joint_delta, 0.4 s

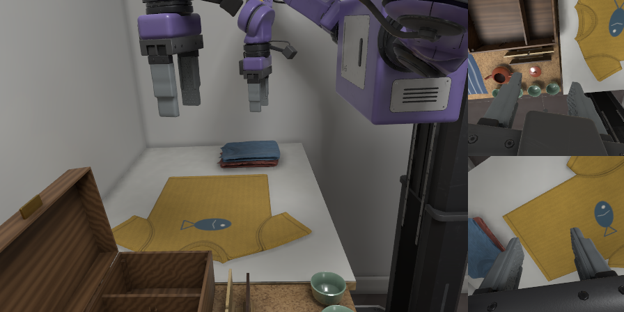R joints 128 32 64 127 91 82 -103, 347 -65 1077, -1 0 -100, 31 95 0, 60. L joints 126 67 71 103 62 126 154, 472 335 1178, 0 0 -100, -30 -95 0, 60. Torso joints 827. Base. Camera 364 848 1289, 6 -93 -36, -100 -4 -5

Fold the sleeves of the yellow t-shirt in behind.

R453520428445450459595500 L404459503504540361457500
